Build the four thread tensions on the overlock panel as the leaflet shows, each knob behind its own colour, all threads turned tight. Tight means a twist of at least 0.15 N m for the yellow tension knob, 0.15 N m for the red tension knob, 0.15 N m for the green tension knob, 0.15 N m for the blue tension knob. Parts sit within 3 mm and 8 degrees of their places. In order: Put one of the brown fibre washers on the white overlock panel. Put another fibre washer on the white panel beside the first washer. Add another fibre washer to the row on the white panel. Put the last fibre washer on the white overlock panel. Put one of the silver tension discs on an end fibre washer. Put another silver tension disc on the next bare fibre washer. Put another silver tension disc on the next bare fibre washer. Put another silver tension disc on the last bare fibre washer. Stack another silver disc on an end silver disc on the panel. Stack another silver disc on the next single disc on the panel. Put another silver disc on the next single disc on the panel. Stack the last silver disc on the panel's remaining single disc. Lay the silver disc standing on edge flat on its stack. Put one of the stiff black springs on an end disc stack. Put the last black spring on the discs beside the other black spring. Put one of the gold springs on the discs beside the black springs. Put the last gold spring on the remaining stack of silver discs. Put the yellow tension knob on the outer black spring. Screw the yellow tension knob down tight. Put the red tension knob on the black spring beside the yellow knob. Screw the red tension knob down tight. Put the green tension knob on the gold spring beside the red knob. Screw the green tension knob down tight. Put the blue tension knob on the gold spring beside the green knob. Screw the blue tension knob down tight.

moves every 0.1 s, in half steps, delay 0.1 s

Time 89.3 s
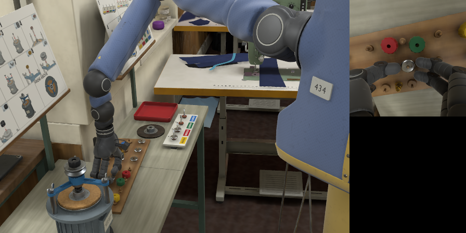C526 R433731598500600500460500408027t500474658i515524660m485524660e484575666

Ri500495500m500495500
Rt500503500i500495500m500495500
Rt500499500i500499500m500499500
Rt500501499i500499499m500499499
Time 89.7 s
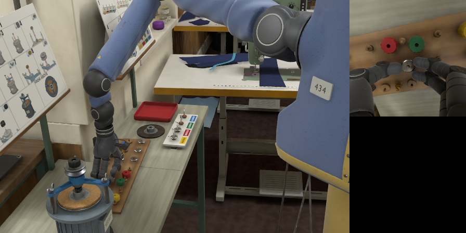C526 R433730597500600500460500408020t500477659i515520661m485519661e484576666

Rt500502498i500498498m500498498
Rm500499499
Rt500504498i500497499m500497499
hold
R503496500
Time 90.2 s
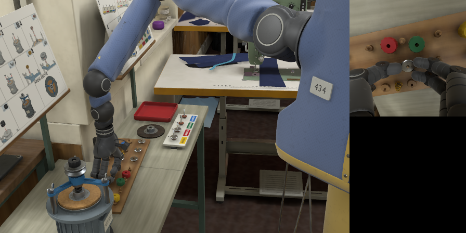C526 R433731597500600500460500408020t500477658i515520660m485519660e484576666

hold
R503490500
R503484500
R501476499
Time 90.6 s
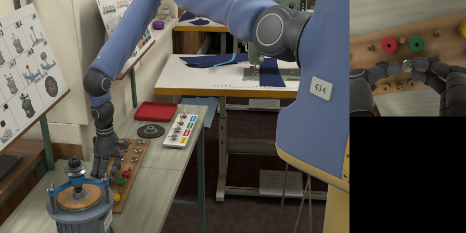C526 R433729598500600500460500408020t500477658i515520660m485519660e485574666

R506472500
R515470513501502499500e515480510
R528470529501504499500
R546476550500508500500
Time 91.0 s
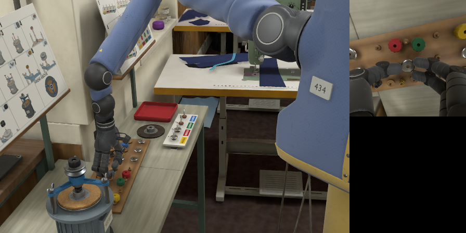C526 R436723601500600500458500409020t500477658i515520660m485519660e488569668

R564484569500510500500
R572488577499512501500
R575488580499514501500
R572488580499516499500
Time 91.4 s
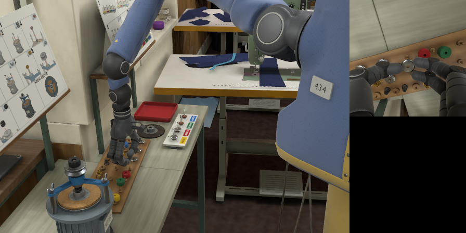C526 R449722615500600500451500413020t500477658i515520660m485519660e496555669

R570488583499518499500
R562490587500518500500
R555488594500518500500e547458505
R551488595500520500500
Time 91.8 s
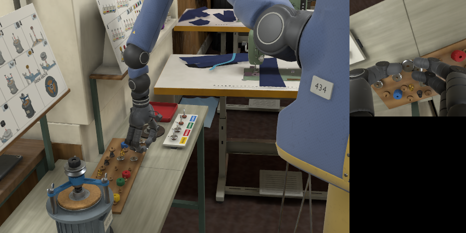C526 R464720636500600500439500421020t500477658i515520660m485519660e509538670

R551488595500520500500
R551488595500518500500
R551488595500518500500
R550488594500518500500
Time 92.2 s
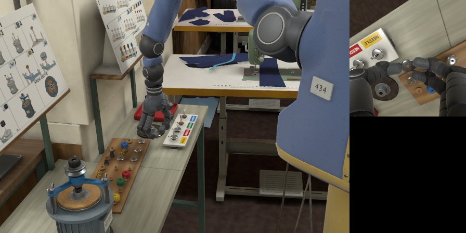C526 R476718658500600500428500431020t500477658i515520660m485519660e519530670

R548488593500518500500
R550488594501518499500
R550488594501516499500
R547490588500514500500e530500513
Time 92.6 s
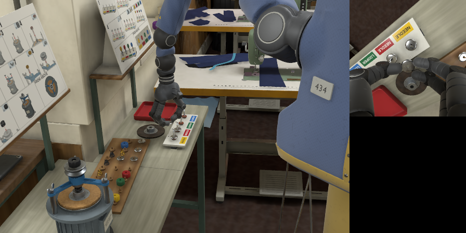C526 R485716676500600500420500440020t500477658i515520660m485519660e525526671

R544490580500510500500
R537492570503508500500
R529496556503506500500
R518506533
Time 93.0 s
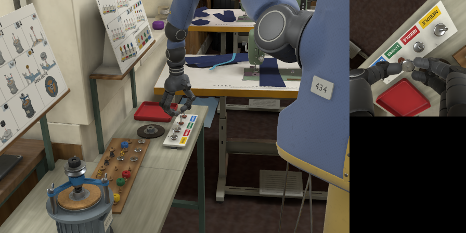C526 R494715694500600500416500446020t500477658i515520660m485519660e531524672

R510514516500502500500
R504510504
hold
hold
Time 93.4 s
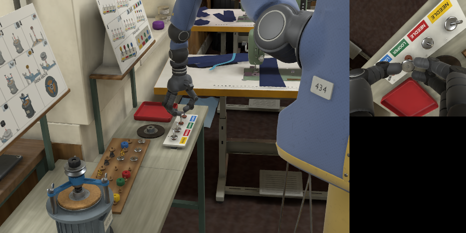C526 R496717697500600500415500447020t500477658i515520660m485519660e532527674

R500496497
hold
Rt500503499
R499498499
R497498497
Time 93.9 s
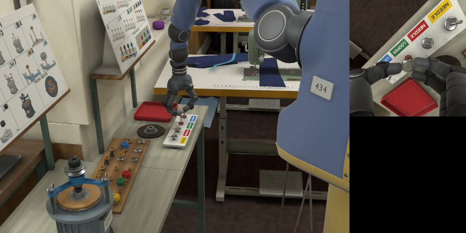C526 R496717697500600500415500447020t500477658i515520660m485519660e532527674

hold
hold
hold
R499500499
R499504499
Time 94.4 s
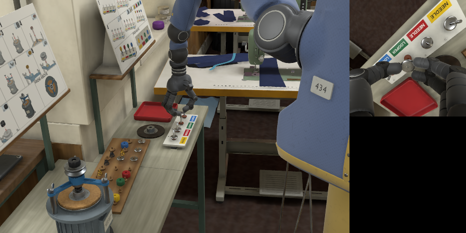C526 R496717697500600500415500447020t500477659i515520660m485519660e531527674

R501506499
R501506499
R500506497
R500506497
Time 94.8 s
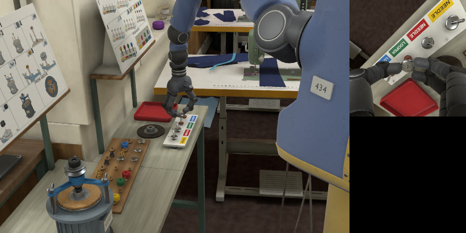C526 R496719697500600500415500447020t500477659i515520660m485519660e531528674

R500506500
R500510500
R501516499
R501522496
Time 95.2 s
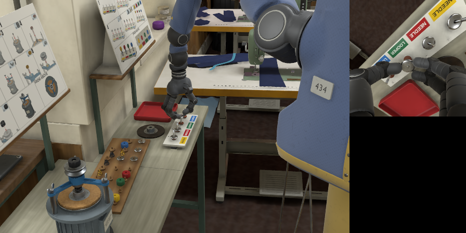C526 R495722698500600500415500447020t500477659i515519660m485519660e529531675

R500524497
R500524497
R501514499
R501504499t500503499m500498500
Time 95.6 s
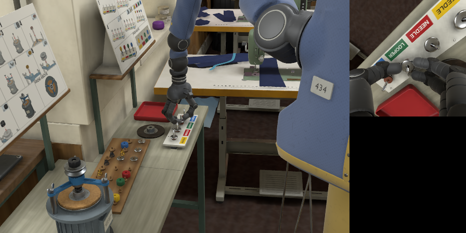C526 R495727697500600500415500447019t500477659i515519660m485519660e527535677

Rt500501500i500499500m500499500
R500498497t500499500i500501500m500501500
Rt500497500i500502500m500503500
Rt500496500i500504500m500504500
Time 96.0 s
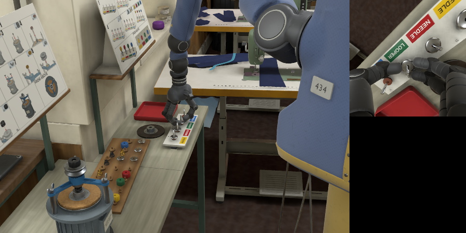C526 R495728697500600500415500447020t500477659i515520660m485519660e527536677

Ri500505500m500505500
Rt500499500
Ri500502500
hold
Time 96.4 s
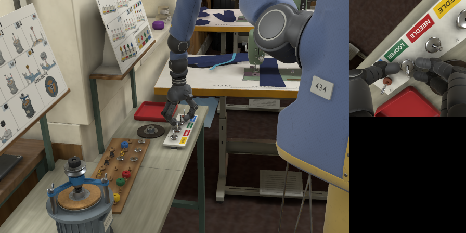C526 R495728697500600500415500447028t500473659i515524660m485524660e527536677

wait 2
R501484499
R501468499
R500454497
R499448493t500501500i500499500
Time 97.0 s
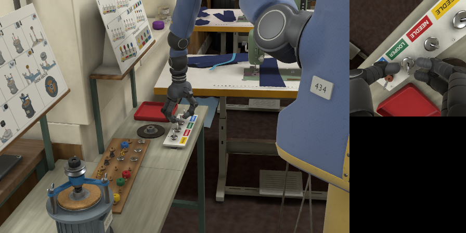C526 R495724697500600500415500447029t500473659i515525660m485524660e528533676

R488456476500496500500
R472472457500494500500
R457490433501490501500
R447500417503484500500
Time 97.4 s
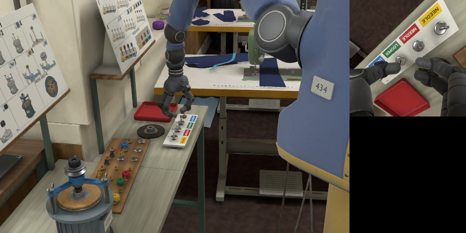C526 R491716691500600500417500445027t500474659i515524660m485524660e530526673

R445504409503482500500
R445506409503480503500
R446504410503478503500e466526500
R446504410501478501500
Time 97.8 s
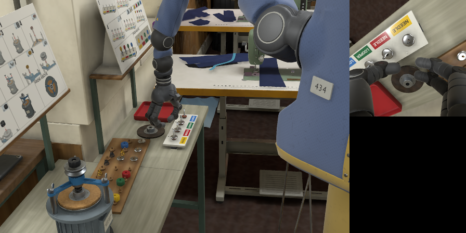C526 R477718669498600503427501431027t500474659i515524660m485524660e521528671

R445504412501480504500
R445506412501480504500
R445506412501482501500
R447504412501484501500
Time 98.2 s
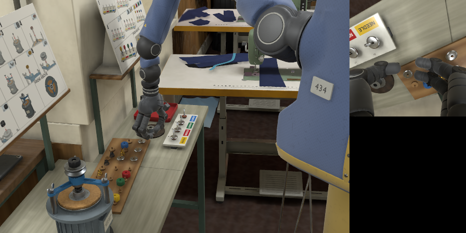C526 R464719650496600504438500421027t500474659i515524660m485524660e513534670

R449504416501486501500
R456504426500492503500
R463506439500496503500
R471506450
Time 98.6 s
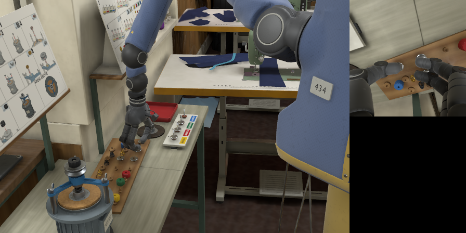C526 R455721635494600504444500417027t500474659i515524660m485524660e507540670

R482512467
R490516484
R499510493
hold
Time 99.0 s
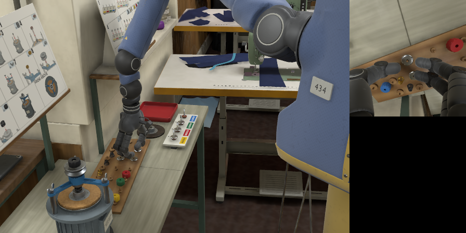C526 R451724629494600504444500417027t500474659i515524660m485524660e501547670

hold
R503496500
hold
hold
R503498500
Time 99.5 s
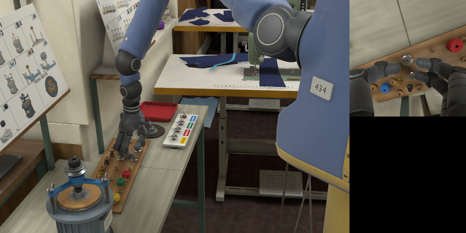C526 R451724629494600504444500417027t500474659i515524660m485524660e501547670

R504496501
hold
hold
hold
R503506500
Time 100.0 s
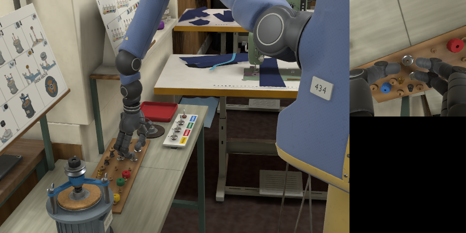C526 R451724629494600504444500417027t500474659i515524660m485524660e501547670

R501516501
R501520501
R501520499
R501516499
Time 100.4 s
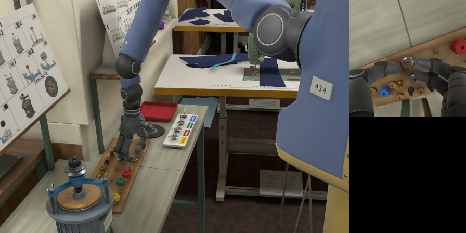C526 R451728629494600504444500417027t500474659i515524660m485524660e500550670

R503512500
R503506500
R503502500
R503500500
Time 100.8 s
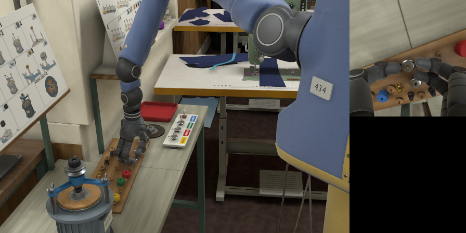C526 R451731629494600504444500417027t500474659i515524660m485524660e498552669

hold
Rt500504500i500496500m500495500
Rt500505500i500495500
Ri500495500m500495500
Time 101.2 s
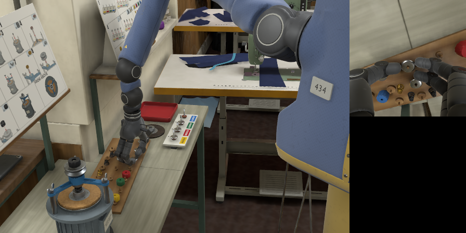C526 R451731629494600504444500417023t500476659i515522660m485522660e498553669

Rt500499500i500495500m500495500
Rt500500499i500499499m500499499
Rt500502497i500498498m500498498
hold
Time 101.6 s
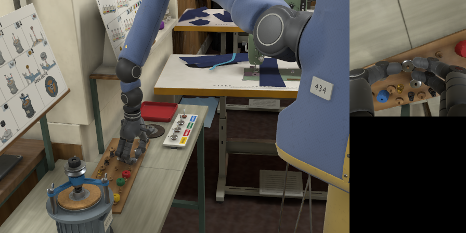C526 R451731629494600504444500417020t500477659i515519660m485519660e498552669

Rt500504498i500498499m500498499
Rt500504499i500498500
hold
Rt500503499
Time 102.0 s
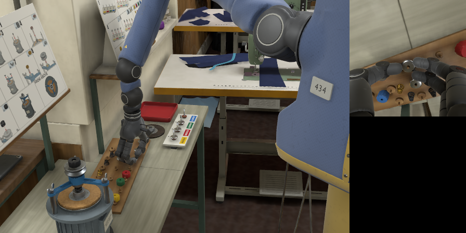C526 R451731629494600504444500417019t500478658i515519660m485519660e498552669

R501496499
R501492499
R501484499
R503476500t500502499
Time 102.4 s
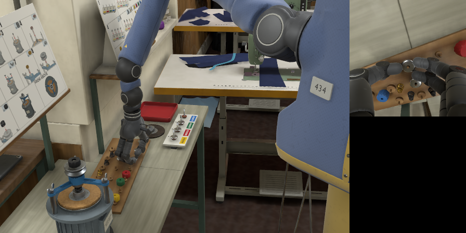C526 R451730629494600504444500417019t500478659i515519660m485519660e498552669

R504472501
R514470514500502500500e520480506
R529470530500504500500i500499499
R552474553500508500500
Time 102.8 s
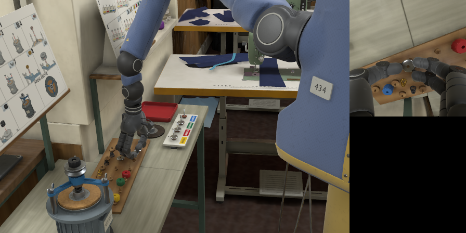C526 R453725632494600504444500417019t500478659i515519660m485519660e502548670

R568482570500512500500
R574486579500516500500
R572488583500518500500
R565488587500518500500
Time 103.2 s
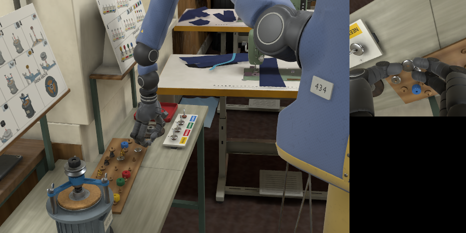C526 R469721649495600505434500425019t500478659i515519660m485519660e512534670

R558486594499518499500e540474506
R552484597499520499500
R547486600500520500500
R545486601501520501500
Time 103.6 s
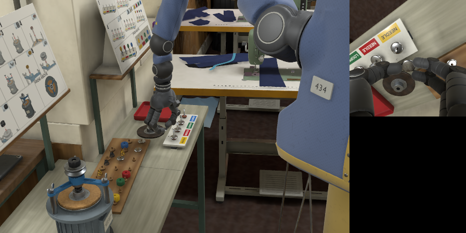C526 R480719668496600505425500434019t500478659i515519660m485519660e520529671

R545486601501520501500
R545486598500520500500
R545486598501518499500
R543486595501514499500
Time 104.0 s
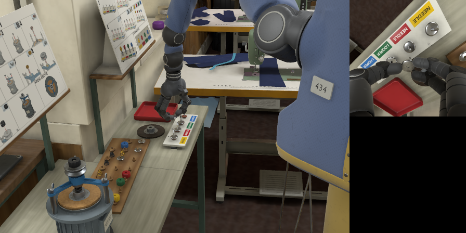C526 R490717691496600506416500446019t500478659i515519660m485519660e527525672

R540486587500512500500
R533490574503510500500
R526494558503508500500
R518504536
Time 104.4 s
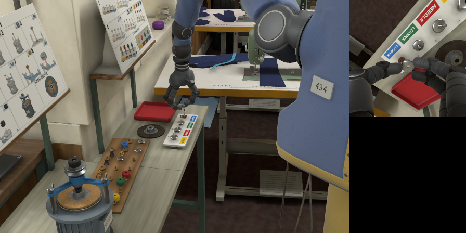C526 R498715709497600506412500453019t500478659i515519660m485519660e532525673

R511512520
R503510506
hold
R500496497
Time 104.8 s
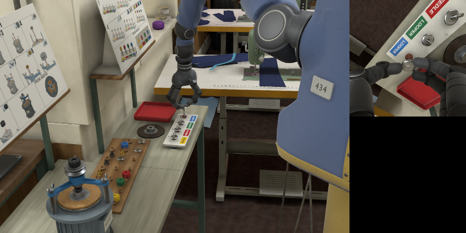C526 R500717714497600506411500454019t500478659i515519660m485519660e532528675

hold
hold
hold
R499498496500502500500
hold
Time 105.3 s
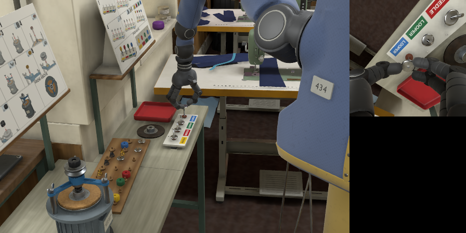C526 R500717714497600507411500454019t500478659i515519660m485519660e532528674

R499498496500500500500
hold
hold
hold
R500500500
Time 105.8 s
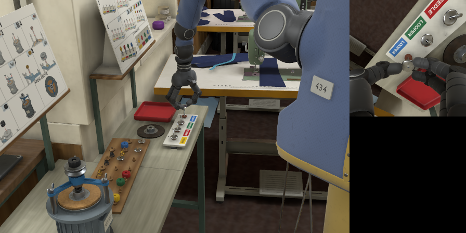C526 R500717713497600506411500455019t500478659i515519660m485519660e532528675

R500504503
R499506501
R499506499
R500506497
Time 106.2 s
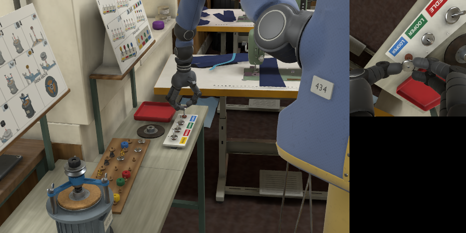C526 R499719714497600506411500455019t500478659i515519660m485519660e531529675

R500506497
R500506497
R501508499
R501516499
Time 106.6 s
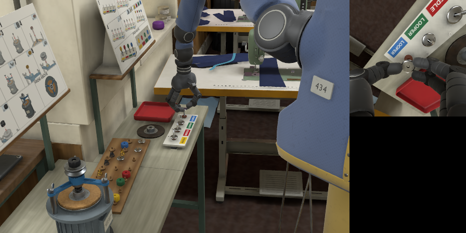C526 R499721714497600506411500455019t500478659i515519659m485519660e530531676

R500522497
R500526497
R501524499
R501514499
